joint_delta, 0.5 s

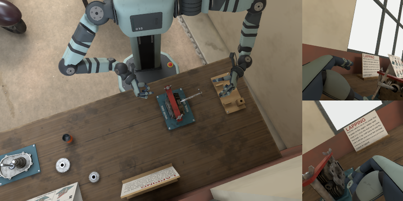R joints 53 45 57 128 -64 26 -64, 392 -14 91, 27 94 -19, 96 -28 -2, 0, tips 17 37 67, 14 40 105, 5 37 62, -8 34 55. L joints 113 85 13 102 -50 -33 -39, 430 309 147, 20 -93 -30, -91 -6 -40, 81, tips 13 11 103, 20 -89 104, 6 -89 105, -8 -34 55. Torso joints 769. Base. Camera 834 -45 1335, -31 2 -95, 13 99 -2

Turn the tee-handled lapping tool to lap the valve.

R488514489523482483473500t500500500i500501500m500500500r500500500 Lt500500500i500501501m500500500r500500500 B500500500
